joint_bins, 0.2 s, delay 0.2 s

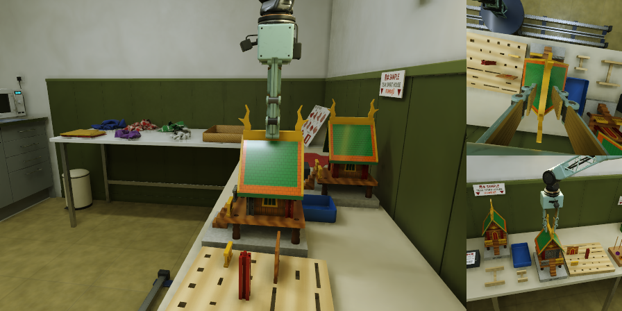R joints 48 31 93 0 55 42, 558 -585 318, 0 0 -100, 100 -1 0, 40. Torso joints 147. Camera -219 -596 427, 96 14 -23, 15 -99 0

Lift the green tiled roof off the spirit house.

128 128 128 128 128 128 0 128
